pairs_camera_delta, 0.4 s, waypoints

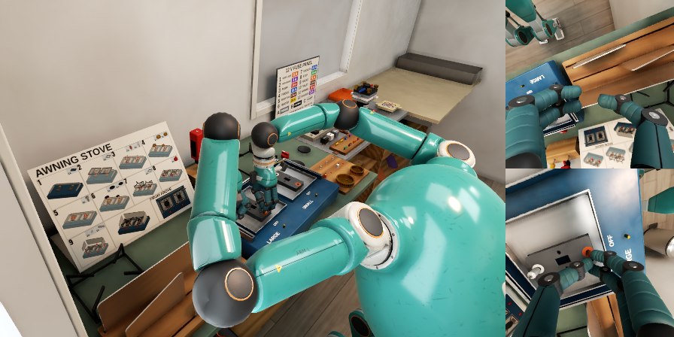R 32 115 998, 0 87 49, 60 39 -70, 0, tips 0 -4 143, 12 9 146, -12 3 146. L -71 122 766, -5 83 55, -90 20 -38, 20, tips 0 19 129, 12 -18 131, -12 -18 131. Base. Camera 752, 5 -83 -55

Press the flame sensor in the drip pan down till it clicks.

R: position x=-2 y=+7 z=+13 rotation rx=+0.2 ry=+0.1 rz=-0.1 thumb thumb_x=+0 thumb_y=+2 thumb_z=-1 index index_x=+0 index_y=-7 index_z=-2 middle middle_x=+0 middle_y=-1 middle_z=-1 | L: position x=-1 y=+0 z=+1 rotation rx=+0.0 ry=+0.0 rz=+0.0 grip=+1 thumb thumb_x=+0 thumb_y=+0 thumb_z=+0 index index_x=+0 index_y=+0 index_z=+0 middle middle_x=+0 middle_y=+0 middle_z=+0
